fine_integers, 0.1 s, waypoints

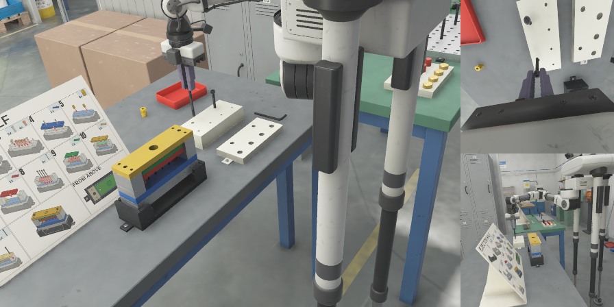R 679 -104 159, 0 0 -100, -100 0 0, 12. Base. Camera -157 702 698, 55 -62 -56, -79 -61 -10
67914,-10425,15911,22240,-22161,49,1209,0,0,0

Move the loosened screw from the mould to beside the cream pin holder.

67882,-9769,15334,22311,-22121,61,0,-14,-40,-2
